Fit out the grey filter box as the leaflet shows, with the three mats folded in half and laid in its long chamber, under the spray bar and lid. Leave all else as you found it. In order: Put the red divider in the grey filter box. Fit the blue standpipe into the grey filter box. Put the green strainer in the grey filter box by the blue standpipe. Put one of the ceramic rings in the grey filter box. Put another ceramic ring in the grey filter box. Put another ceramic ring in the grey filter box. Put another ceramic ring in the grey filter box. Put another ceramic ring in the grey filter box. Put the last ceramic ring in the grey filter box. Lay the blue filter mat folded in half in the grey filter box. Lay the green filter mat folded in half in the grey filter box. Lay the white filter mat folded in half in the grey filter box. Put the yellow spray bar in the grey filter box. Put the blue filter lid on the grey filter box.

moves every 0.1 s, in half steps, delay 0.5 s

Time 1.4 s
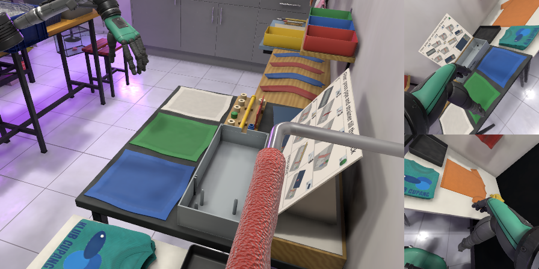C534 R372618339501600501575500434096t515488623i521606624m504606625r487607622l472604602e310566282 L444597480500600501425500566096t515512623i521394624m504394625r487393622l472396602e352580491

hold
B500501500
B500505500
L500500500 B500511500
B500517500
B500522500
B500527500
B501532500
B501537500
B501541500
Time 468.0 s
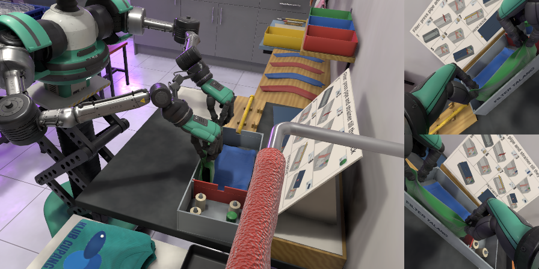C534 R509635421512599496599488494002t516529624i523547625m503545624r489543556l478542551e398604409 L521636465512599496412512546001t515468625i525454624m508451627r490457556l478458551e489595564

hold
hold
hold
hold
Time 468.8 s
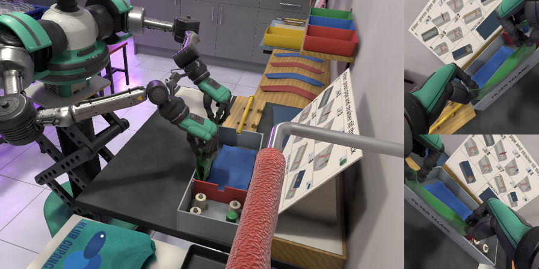C534 R507635422510599497599490494002t516529625i523547625m504545624r489543556l478542551e397603408 L519635466510599498412510546001t515468625i525454624m508451627r490457556l478458551e489594565

hold
hold
R500506500 L502506500
R504514500 L504514498
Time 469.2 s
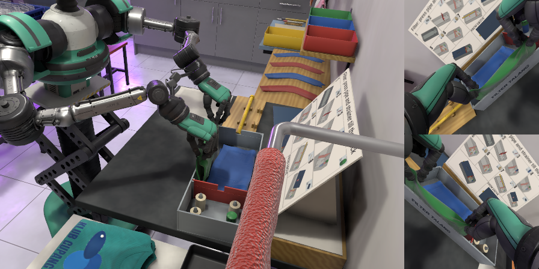C534 R507635422510599497599490494002t516529625i523547625m504545624r489543556l478542551e397603408 L519635466510599498412510546001t515468625i525454624m508451627r490457556l478458551e489594565

R508524499500500498500 L508524497498500498500
R512530497499500494500 L512528497499500494500
R519530496499498492500 L519530496499500494500e498510500
R523526494499500492500m501493496 L523528494499500492500e498506496
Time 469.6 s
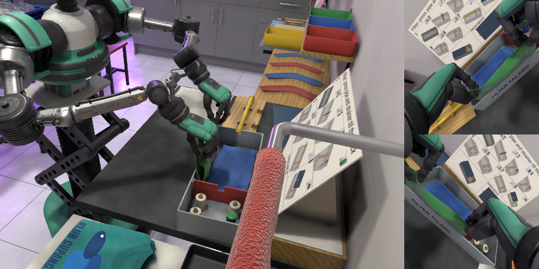C534 R507635422510599497599490494002t516529625i523547625m504545624r489543556l478542551e397603408 L519636466510599497412510546001t515468625i525454624m508451627r490457556l478458551e489594565

R525524492499500492500 L527524493497500492500e498506496
R527526493497500492500t501520494 L527524493497500492500
R527522493497500490500 L527522493497500490500
R527522493497500490500 L527522493497500490500
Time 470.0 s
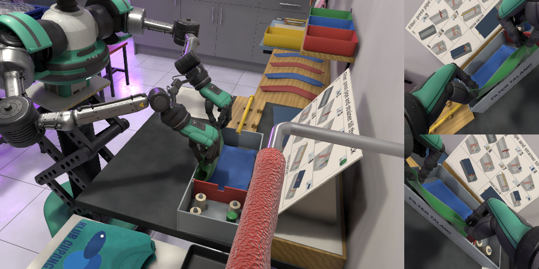C534 R510640421513599496599487494002t516529625i523547625m504545625r489543556l478542551e397606409 L521641465513599497412513546001t515468625i525454624m508451627r490457556l478458551e489597564

R527522493497500488500 L527522493497500490500
R527522493495500487500 L527522493495500487500
R527520493497500490500 L527520491495502487500
R529520493497500490500 L527520491497500490500
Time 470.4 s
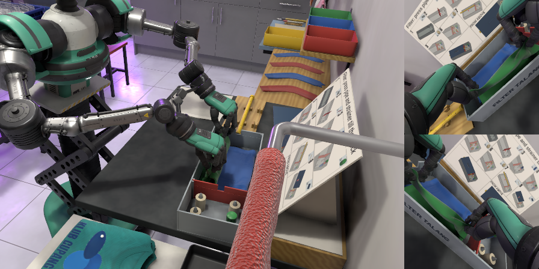C534 R515645420518598495598482494002t516529625i523547625m505546625r489543556l478542551e399608410 L527646464518598495413518546001t515468625i525454624m508451627r490457556l478458551e489598563

R529518491497500488500 L529518491497500490500
R531516491497500488500e515506512 L531516491497500488500
R531512491497500488500 L533514491495500487500
R531510491495500487500 L529512491495500489500
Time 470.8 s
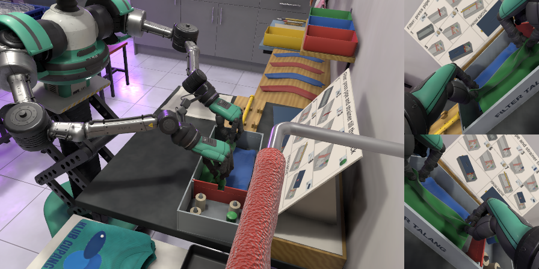C534 R521649418525596492597474495002t516529625i523547625m505546625r489543556l478542551e401611412 L532650462526596493415526545001t515468625i525454624m508450627r490457556l478458551e488601562

R525510492497500490500 L525510492497500492500
R519508496499500494500 L519506494499500492500
R510504497498500496500 L510504497
hold
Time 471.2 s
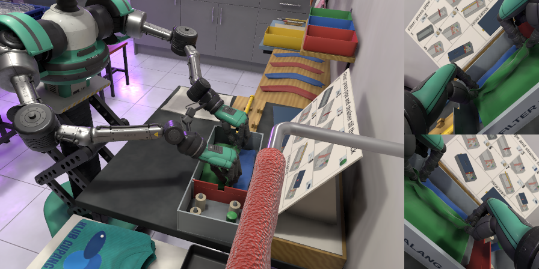C534 R528653415533594491594466496002t516530624i523547625m505546625r489543556l478542551e405613416 L540654460534594491418534545001t515468625i525454624m508450627r490457556l478458551e487604559

hold
hold
R494494501502500502500 L496492502500500502500e504488502
R488486503501500506500 L490482503502500504500
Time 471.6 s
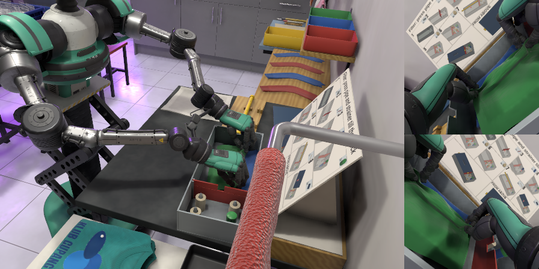C534 R532655414538592489592462496002t516530624i523547625m505546625r489543556l478542551e408614418 L544656458538592489419539545001t515468625i525454624m508450627r490457556l478458551e486605557

R481472504501500508500 L481470504503500508500
R479464506503500510500 L475466506503500510500
R477458506503500510500 L475460508503500510500
R477458506503500510500 L477458508503500510500
R478458504501500508500 L479458506503500510500
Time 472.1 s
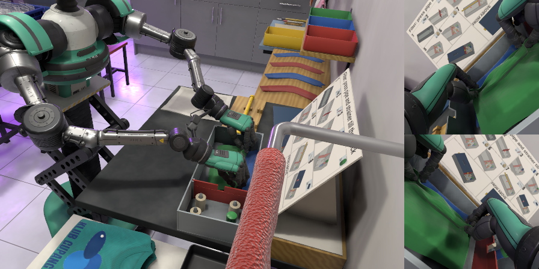C534 R532654414537592489592462496002t516530624i523547625m505546625r489543556l478542551e407614417 L544655459538592489419538544001t515468625i525454624m508450627r490457556l478458551e486604557

R481458504503500508500 L481458506501500508500
R486456503501500508500 L483456504501500506500
R489454505501500506500 L487456505501500506500e504474502
R492456503501500506500 L494454501501500506500
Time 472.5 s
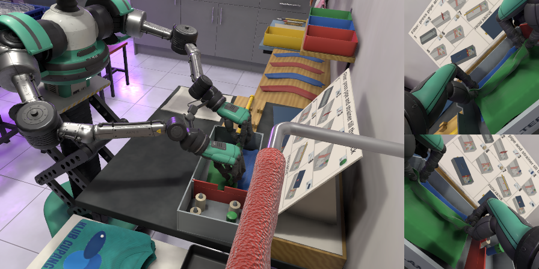C534 R528648416532594491595468496002t516530624i523547625m505546625r489543556l478542551e406611415 L539649460533594491417533545001t515468625i525454624m508450627r490457556l478458551e487601559

R498456500 L498456502502500504500
R508464497 L506464499502500502500
R519472496500500502500 L517472496
R529484493500500500500 L529484491
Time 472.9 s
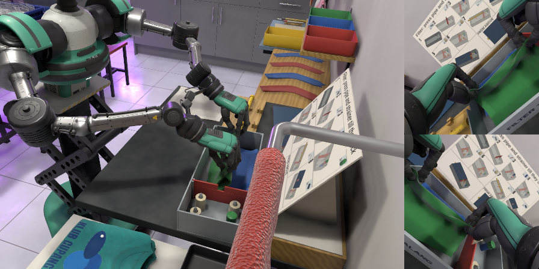C534 R524640416526596492596473495002t516529625i523547625m505546625r489543556l478542551e404607413 L535641461527596492415527545001t515468625i525454624m508450627r490457556l478458551e488598561

R535490489 L537492490
R541498490498500498500 L541498488498500498500
R541498490498500496500 L541498488498500496500
R535498491 L535500491
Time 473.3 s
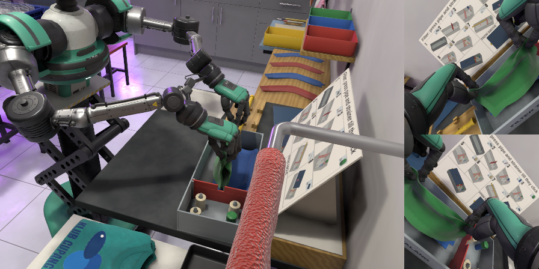C534 R523631417524597493597476495002t516529625i523547625m505546625r489543556l478542551e406604413 L535632461524597493414524546001t515468625i525454624m508450627r490457556l478458551e489593561

R525498492 L525498494
R514500497 L512498497498500498500
L504498498
R500498500498500498500
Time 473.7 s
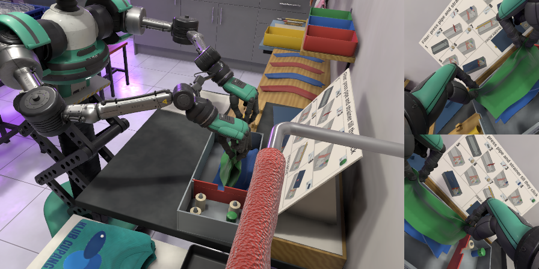C534 R530629415524597493597476495002t516529625i523547625m505546625r489543556l478542551e412602416 L542630459524597493414524546001t515468625i525454624m508450627r490457556l478458551e488592557

R498498500
hold
hold
hold
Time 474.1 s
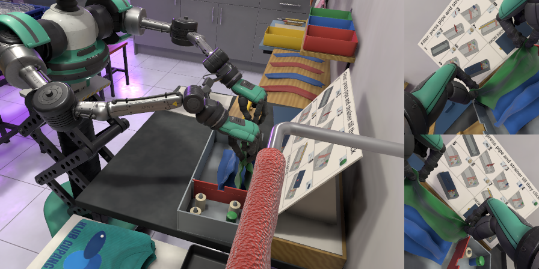C534 R536629413525597493597475495002t516529625i523547625m505546625r489543556l478542551e417601420 L547630458525596493415526546001t515468625i525454624m508450627r490457556l478458551e487592554

hold
hold
hold
hold
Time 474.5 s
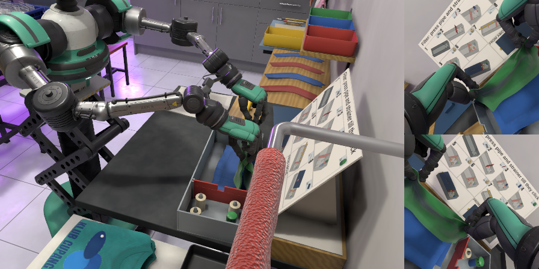C534 R536629413526596492596474495002t516529625i523547625m505546625r489543556l478542551e417601420 L548630457526596492415526545001t515468625i525454624m508450627r490457556l478458551e487593554

hold
hold
hold
hold
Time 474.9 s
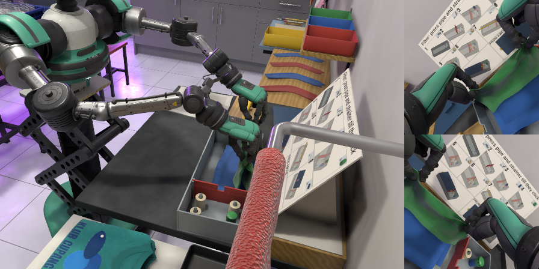C534 R536629413526596492596474495002t516529625i523547625m505546625r489543556l478542551e417601420 L548630457526596492415526545001t515468625i525454624m508450627r490457556l478458551e487593554

hold
hold
hold
hold
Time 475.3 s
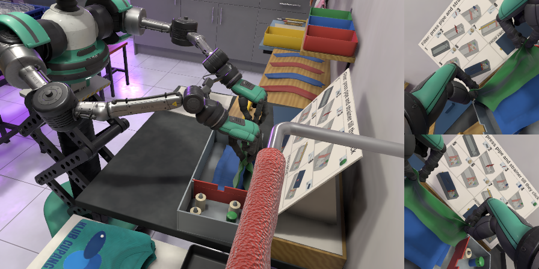C534 R536629413526596492596474495002t516529625i523547625m505546625r489543556l478542551e417601420 L548630457526596492415526545001t515468625i525454624m508450627r490457556l478458551e487593554

hold
hold
hold
hold
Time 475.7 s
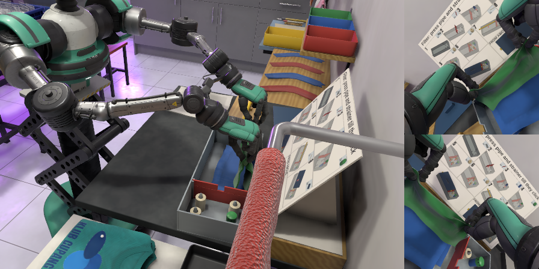C534 R536629413526596492596474495002t516529625i523547625m505546625r489543556l478542551e417601420 L548630457526596492415526545001t515468625i525454624m508450627r490457556l478458551e487593554

hold
hold
hold
hold
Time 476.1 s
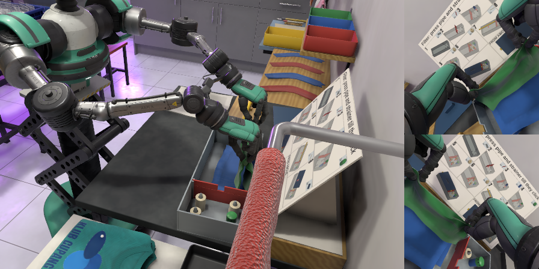C534 R536629413526596492596474495002t516529625i523547625m505546625r489543556l478542551e417601420 L548630457526596492415526545001t515468625i525454624m508450627r490457556l478458551e487593554

hold
hold
hold
hold
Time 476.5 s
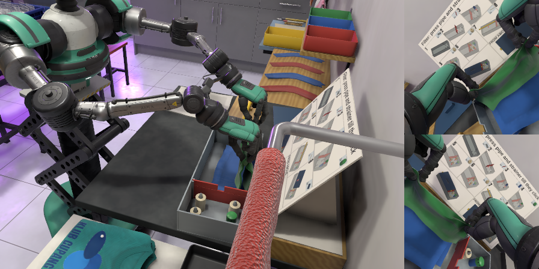C534 R536629413526596492596474495002t516529625i523547625m505546625r489543556l478542551e417601420 L548630457526596492415526545001t515468625i525454624m508450627r490457556l478458551e487593554

hold
hold
R504500498 L504500498500500498500
R510500497500500498500 L510500497500500496500
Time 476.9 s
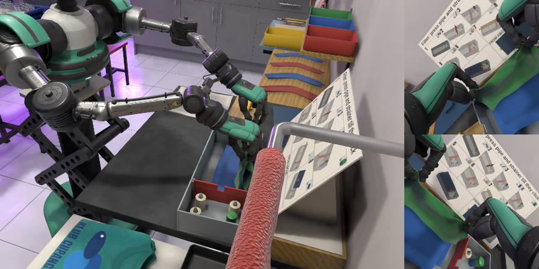C534 R536629413526596492596474495002t516529625i523547625m505546625r489543556l478542551e417601420 L548630457526596492415526545001t515468625i525454624m508450627r490457556l478458551e487593554

R519500496499500494500 L519500496499500494500
R523500494497500492500 L525500494497500494500
R523504494497500492500 L523504494497500494500e499496490
R519506496499500494500e511496509 L519506494499500494500
R511512495 L510512497
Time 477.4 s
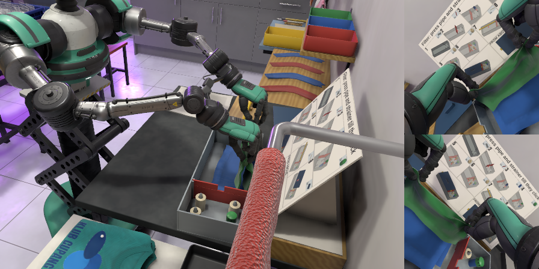C534 R537630413526596492596473495002t516529625i523547625m505546625r489543556l478542551e418601421 L548630457527596493415527545001t515468625i525454624m508450627r490457556l478458551e487593553

R502512498 L502516500
R492516503 L491516505
R483512504 L483512506
R477508506500500502500 L477508506500500502500
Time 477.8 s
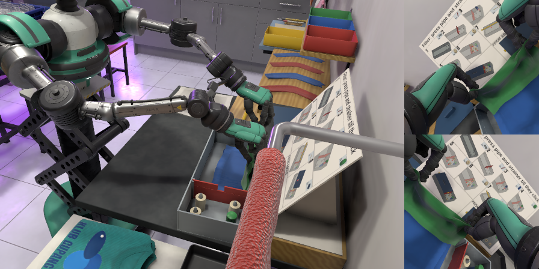C534 R541630412531595491595469496002t516529625i523547625m505546625r489543556l478542551e420601423 L553631456531595491416531545001t515468625i525454624m508450627r490457556l478458551e487593552

R473506507 L473506507
R473506507502500504500 L473504507502500504500
R473506507502500504500 L473506509501500506500
R473508507503500506500 L475508508501500506500
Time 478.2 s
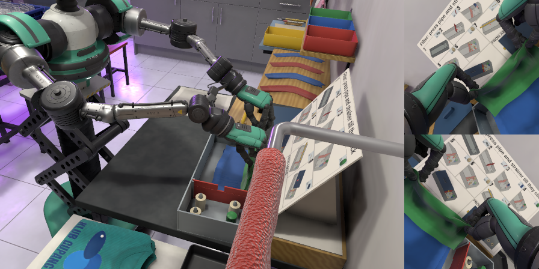C534 R541633412531594491595468496002t516530625i523547625m505546625r489543556l478542551e420602423 L553634456532594491417532545001t515468625i525454624m508450627r490457556l478458551e487593551

R475512508503500506500 L475512508503500506500
R477514506503500508500 L477514506503500506500
R477514506501500508500 L477514506503502508500
R477514506501500508500 L479514506503502508500
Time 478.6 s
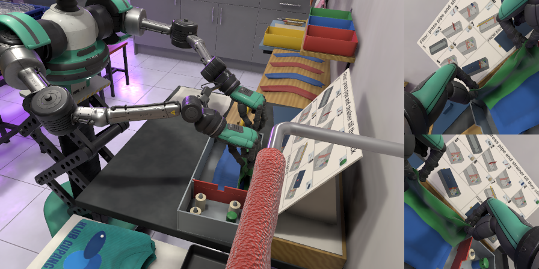C534 R536635413530595491595470495002t516529625i523547625m505546625r489543556l478542551e416604420 L548635457530595492416530545001t515468625i525454624m508450627r490457556l478458551e487595555

R479516506503500508500 L479516506503500508500
R481518506503500508500 L479518506501500510500
R481518504503500510500 L481518506501500510500
R484514502501500508500 L485514505501500508500
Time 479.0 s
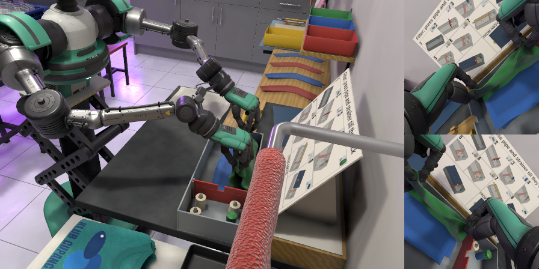C534 R531637415525597493597475495002t516529625i523547625m505546625r489543556l478542551e412605417 L543638459526596493415526545001t515468625i525454624m508450627r490457556l478458551e488595556

R488510503501500506500 L490510503502500504500
L494506501502500502500
hold
hold
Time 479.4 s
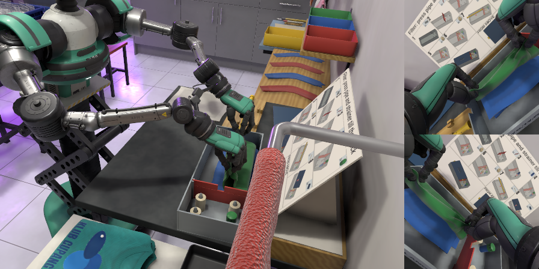C534 R526641416519598494598480494002t516529625i523547625m505546625r489543556l478542551e410606416 L538642460519598494414520546001t515468625i525454624m508451627r490457556l478458551e488597558

hold
hold
hold
R498500500 L498500502
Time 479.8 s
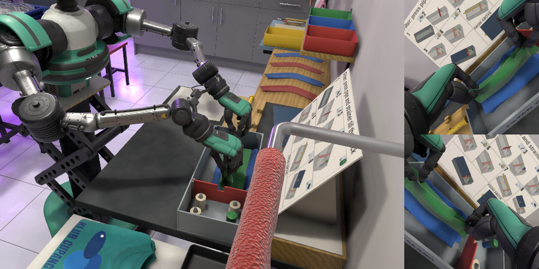C534 R524643416516599495599484494002t516529625i523547625m505546625r489543556l478542551e409606416 L536644461516599496413517546001t515468625i525454624m508451627r490457556l478458551e488598558

R496504502500500502500 L496504502500500502500
R492506501502500504500 L494506503502500504500
R492508503502500504500 L492508503501500506500
R492508501502500504500 L492508503
R492508501502500504500 L492508503502500504500
R492508501502500504500 L492508503502500504500
R492508503500500504500 L492508501502500504500e500496500
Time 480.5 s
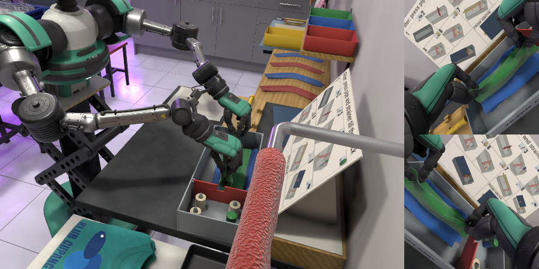C534 R524643416515599495599485494002t516529625i523547625m505546625r489543556l478542551e409606415 L536644461516599496413516546001t515468625i525454624m508451627r490457556l478458551e488598558

R492508503499500506500 L492508501502500504500
R492508501501500506500 L492506501502500504500
R492508501t501521494 L492508503501500506500
R492508501502500504500 L492508503
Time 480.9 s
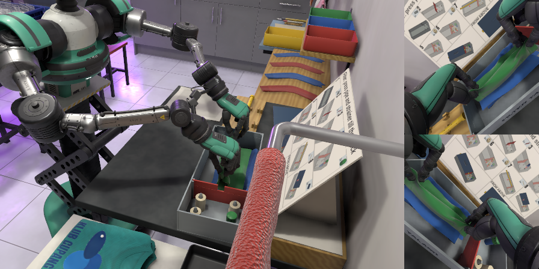C534 R522645417512599497599488494002t516529625i523547625m505545625r489543556l478542551e409607415 L534646461512599497412512546001t515468625i525454624m508451627r490457556l478458551e488599558

R492506503502500504500 L492506503502500504500
R492506503501500506500 L492506503502500504500
R492508503501500506500 L494508501501500506500
R492508501501500506500 L494508503501500506500
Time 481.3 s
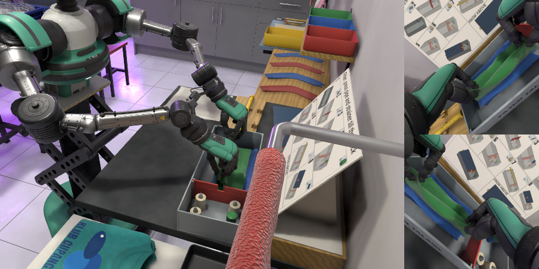C534 R520647417509600497599491494002t516529625i523547625m505545625r489543556l478542551e409607415 L532648462509600498412509547001t515468625i525454624m508451627r490457556l478458551e488598558

R492508501501500506500 L492508503501500506500
R492508501501500506500 L492508503501500506500
R494508503501500506500 L492508501501500506500
R494508503501500506500 L494508501501500506500
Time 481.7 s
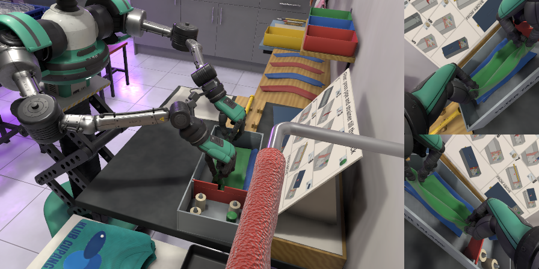C534 R518649418505600498600495494002t516529625i523547625m505545625r489543556l478542551e408607415 L530650462505600499412505546001t515468625i525454624m508451627r490457556l478458551e488599558

R494508501501500506500 L494508503503500506500
R492508501501500508500 L494508503503500506500
R492508501501500508500 L494508501501500508500
R494508501501500508500 L494510501501500508500
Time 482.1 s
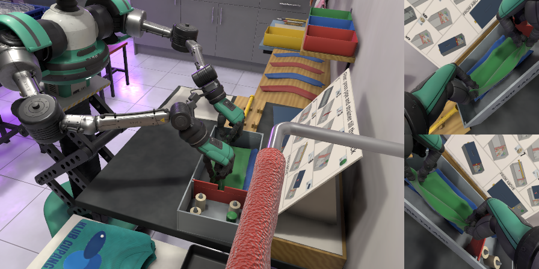C534 R517650418501600499600499494002t516529625i523547625m505545625r489543556l478542551e409607415 L529651463501600499412501547001t515468625i525454624m508451627r490457556l478458551e487600558

R494510501503500508500 L494510501501500508500
R494508501503500508500 L494508501503500508500
R496508502501500506500e506492501 L496506502503500506500
R496504500502500504500 L496504502502500504500
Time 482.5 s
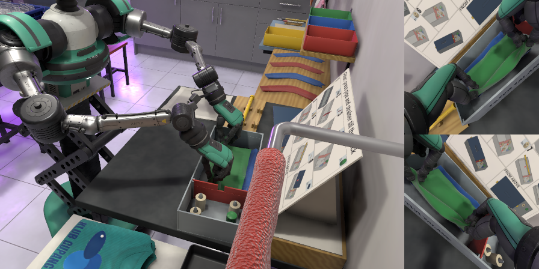C534 R516652419496600500600504494002t516529625i523547625m505545625r489543556l478542551e409607416 L527653463497600501411497546001t515468625i525454624m508451627r490457556l478458551e487600558

R498502500
L500500502
hold
hold
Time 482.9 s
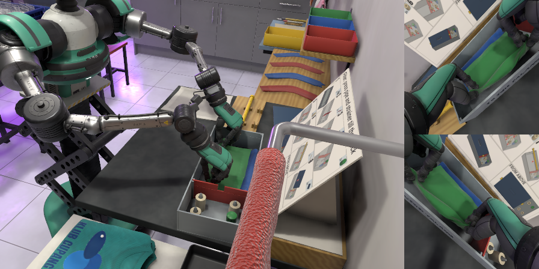C534 R514654419491600502599510494002t516529625i523547625m505545624r489543556l478542551e411607417 L526655464491600503412491546001t515468625i525454624m508451626r490457556l478458551e487601557

Rt501520494i498493497m500495497 Lt502479493i497506497m498509494
Rt500513496i500501500m501503499r500499502l501498502 Lt501487496i499497500m498500497r500500503l501501502
Rt499503499i502515503m502515501r500498506l501498506 Lt500499499i500486502m499489499r500501504l500501503
Rt499498500i501518502m501520501r500498509 Lt500504499i500481501m499484499r500502508l500501505
Rt499496500i500518499m501518501l500499503 Lt500506499i500480500m499485500r500501504l500501504
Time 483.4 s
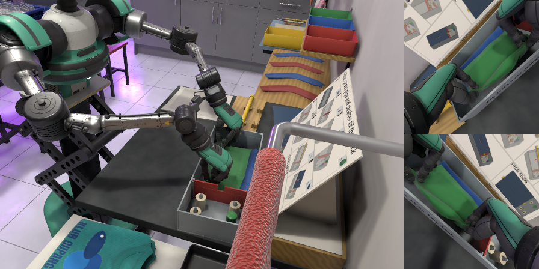C534 R514655419489599503599511494002t516529625i523547625m505545624r489543556l478542551e411606417 L526656464490599503412489546001t515468625i525454624m508451626r490457556l478458551e487602556

Ri499512497m500509500r500499504l500500502 Lt500505500i499489499m499492500
Ri499505499m500502500l500500502 Li499497500r500500502l500500502
hold
Ri500498500 Lr500500502
Ri500499500l501500501 Li500501500m500501500r500500502l501500501
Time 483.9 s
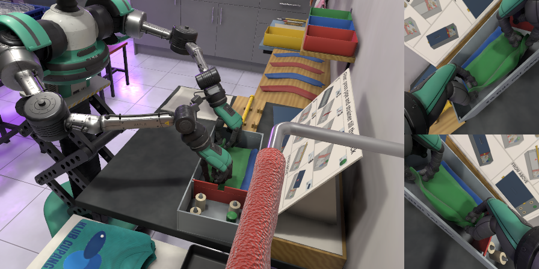C534 R514655419489599503599511494016t515530625i524560627m506562625r490541563l479540556e411606417 L526656464490599503412489546015t515469624i524440626m507438625r490459562l478460555e487602556

hold
Rt500501500 Lr500501501
Rl500499501 Ll500501501
hold
hold
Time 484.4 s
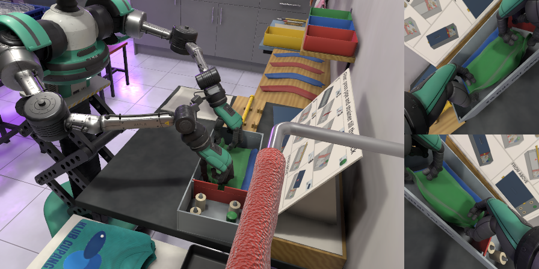C534 R514655419489599503599511494025t515527624i523566625m506567625r490540566l478540558e411606417 L526656464490599503412489546025t515473624i523433626m506433625r490459565l478460558e487602556

hold
L500498500l501500500
R500494500 L500494500
R500486500 L500486500
R500476500498500498500 L500478500500500498500
R500472498 L500472500
R502470500498500496500 L502470500498500496500e504482504
R504468500 L502468500
R504468500498500496500 L504468498498500496500
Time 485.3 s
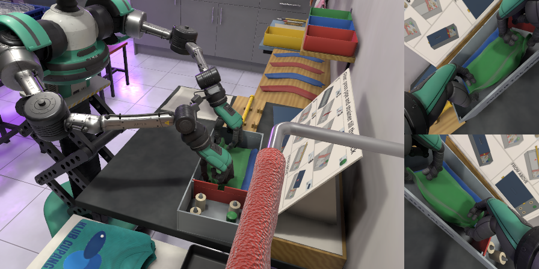C534 R514654419489599503599511494024t515528624i523566625m506567625r490540566l478539560e411606417 L526655464490599503412489546024t515473624i523434625m506434625r490460566l479461560e487601556

R504470498498500496500 L504470498498500496500
R504470498498500496500 L504470498498500496500
R504470498500500496500 L504470500498500496500
R502474500500500496500 L502476500
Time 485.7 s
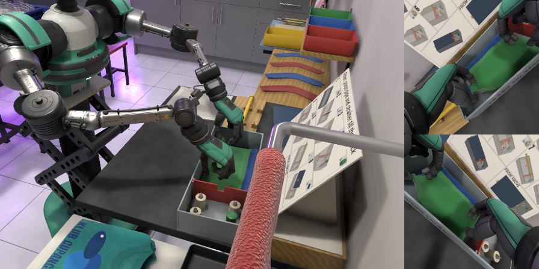C534 R514649419491600502599509494024t515528624i523566625m506567625r490540566l478539560e411605416 L526650464492600502412492546024t515473624i523434625m506434625r490460566l479461560e487599557

R502482500 L502482500500500498500
hold
hold
R500500500
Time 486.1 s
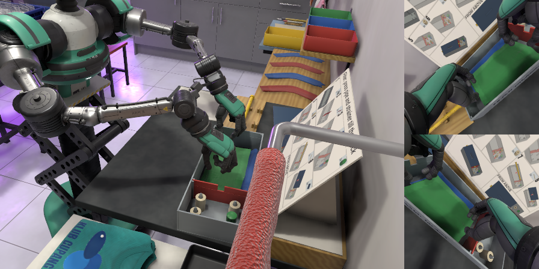C534 R515643419494600501600506494024t515528624i523566625m506567625r490540566l478539560e411603416 L527644463495600501412494546024t515473624i523434625m506434625r490460566l479461560e488596557

hold
R498498502t500497500i500503500m500503500 L500498504t500503500i500497500m500496500
R494492518498500498500t500491500i500508500m500508500 L494492518498500498500t500509500i500491500m500491500
R488486535t500486500i500513500m500513500 L490486535t500514500i500486500m500486500
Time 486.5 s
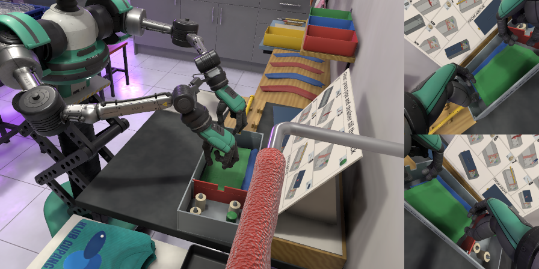C534 R516640419495600501600505493024t515528624i523566625m506567625r490540566l478539560e411601415 L528641463496600501411496546024t515473624i523434625m506434625r490460566l479461560e488595557

R482478561498500496500t500484500i500515500m500515500 L486478559498502496500t500515500i500485500m500485500
R478474578 L482476579e508488583
R477478588500500496500 L481478589500500498500
R479484588 L481484591500500498500t500502500
R481494591 L485494591
R483498593500502500500e517498510 L487500593
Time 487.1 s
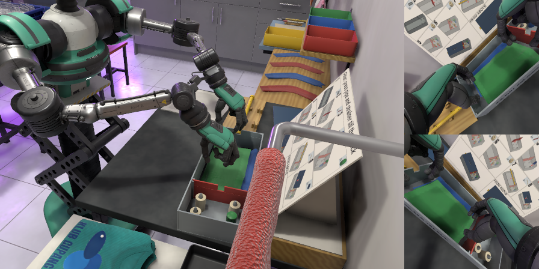C534 R515639422496600500600504493040t515519625i523575625m506575625r490540566l478539560e410602415 L527639466497600501411497546041t515481624i523425626m506425625r490460566l479461560e489595562

R485502593 L489502593
R485502593 L487504593
R485502593500502500500 L487504593e467490587
R483504593 L487504593
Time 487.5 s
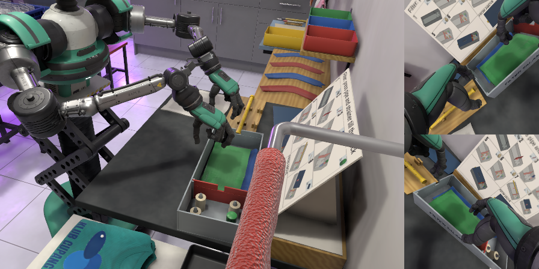C534 R511634438499600500600501493061t515508625i523585625m506585625r490540566l478539560e408602414 L523635483500600500412500547061t515491624i523415626m506415625r490460566l479461560e490593579

R485504593 L489504593500502500500
R485504593 L489504593
R485504593502502500500e536500538 L489504593
R485504593 L489506593502500502500
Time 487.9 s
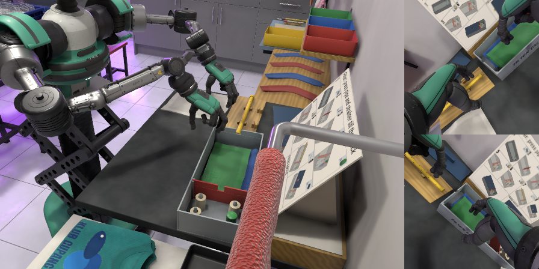C534 R508635457499600500600501492062t515508625i523585625m506585625r490540566l478539560e412602417 L521635502500600500412500547061t515492624i523415626m506415625r490460566l479461560e486594598

R485504593500502500500 L489504591
R483506593 L489506591
R483510591500502500500 L489510589500502500500
R483516587 L487518587
